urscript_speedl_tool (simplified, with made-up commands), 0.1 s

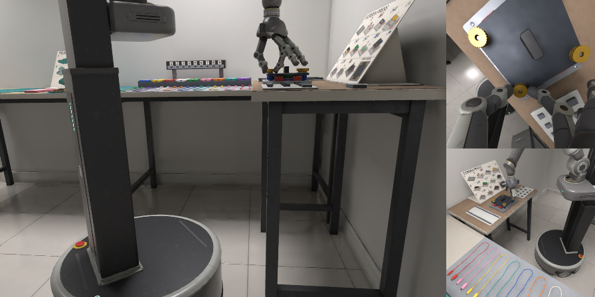R 183 -5 1181, 0 100 0, 73 0 -69, 26, tips 0 -26 176, 30 124 157, 0 23 179, -30 124 157. Base. Camera 909, -1 26 97, 100 2 0

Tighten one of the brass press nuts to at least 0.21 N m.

speedl(in_tool([0.003, -0.006, -0.002, 0.00, 0.00, 0.83]), a=5)
rq_move(241)
set_thumb([0.000, 0.090, -0.038])
set_index([0.000, -0.030, 0.020])
set_middle([0.000, -0.121, -0.059])
set_ring([0.000, -0.020, 0.020])
set_base([0.000, 0.000, 0.00])
